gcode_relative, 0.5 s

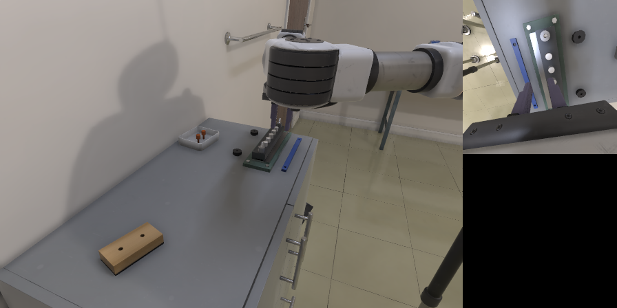R 641 -52 96, 0 0 -100, 98 21 0, 30. Base. Camera 322 676 419, 49 -73 -48, -82 -57 3

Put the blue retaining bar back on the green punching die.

G91 G1 X-33.1 Y-22.8 Z-7.7
